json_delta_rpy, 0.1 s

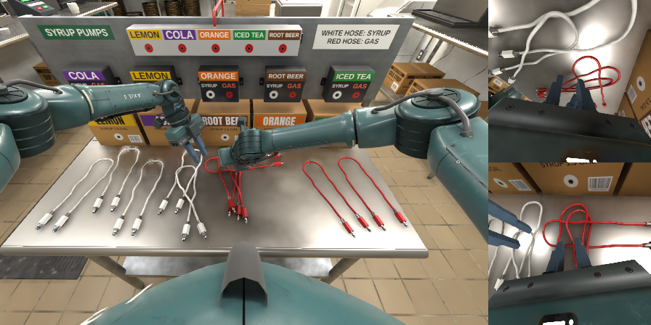R 564 43 62, 54 30 -79, 37 -93 -10, 20. L 569 140 79, -18 -32 -93, 87 -49 0, 26. Base. Head 0 46. Camera 110 0 520, 70 0 -72, 0 -100 0

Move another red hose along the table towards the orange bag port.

{"right": {"position": {"x": 0.3, "y": 0.1, "z": -0.4}}}
